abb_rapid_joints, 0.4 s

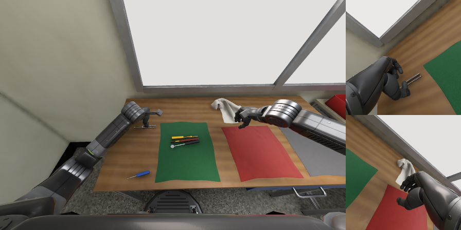R joints 54 79 -64 122 51 -60 52, 425 -339 972, 0 1 -100, 100 -1 0, 26, tips 15 27 125, 21 67 125, 4 67 125, -13 67 122, -27 70 109. L joints 33 27 -40 109 16 -89 45, 487 145 908, 0 0 -100, -100 -4 0, 14, tips 17 -26 106, 18 -66 107, 6 -44 72, -10 -41 65, -21 -39 59. Torso joints 355. Base. Head 0 49. Camera 73 -2 1444, 66 0 -76, 0 -100 0
T_ROB_R: MoveAbsJ [54.1,78.8,-63.9,122.2,50.7,-59.5,52.2], vmax, fine, tool0;
T_ROB_R: g_MoveTo 25.7;
T_ROB_R: Set_thumb [15.3,26.5,124.6];
T_ROB_R: Set_index [21.0,67.1,124.9];
T_ROB_R: Set_middle [3.9,67.2,125.1];
T_ROB_R: Set_ring [-12.7,67.5,121.6];
T_ROB_R: Set_little [-27.3,69.9,109.4];
T_ROB_L: MoveAbsJ [32.6,26.8,-39.5,109.2,16.0,-88.6,45.3], vmax, fine, tool0;
T_ROB_L: g_MoveTo 13.6;
T_ROB_L: Set_thumb [16.8,-26.1,105.7];
T_ROB_L: Set_index [17.6,-65.9,106.9];
T_ROB_L: Set_middle [6.1,-43.5,72.5];
T_ROB_L: Set_ring [-10.0,-40.6,64.9];
T_ROB_L: Set_little [-20.9,-39.1,58.7];
Set_torso [355.3];
Set_base [0.0,0.0,0.0];
Set_head [-0.1,48.6];

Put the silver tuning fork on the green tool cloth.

T_ROB_R: Set_thumb [15.3,26.6,124.6];
T_ROB_R: Set_index [21.0,67.2,124.9];
T_ROB_R: Set_middle [4.0,66.8,125.0];
T_ROB_R: Set_ring [-12.6,67.7,121.6];
T_ROB_R: Set_little [-27.3,70.1,109.4];
T_ROB_L: MoveAbsJ [31.5,28.4,-38.3,107.3,16.6,-85.8,44.5], vmax, fine, tool0;
T_ROB_L: g_MoveTo 15.8;
T_ROB_L: Set_thumb [17.0,-25.5,106.1];
T_ROB_L: Set_index [17.1,-69.2,107.4];
T_ROB_L: Set_middle [5.9,-43.6,74.1];
T_ROB_L: Set_ring [-10.0,-41.0,66.0];
T_ROB_L: Set_little [-20.4,-39.0,59.7];
Set_base [0.1,0.1,0.0];
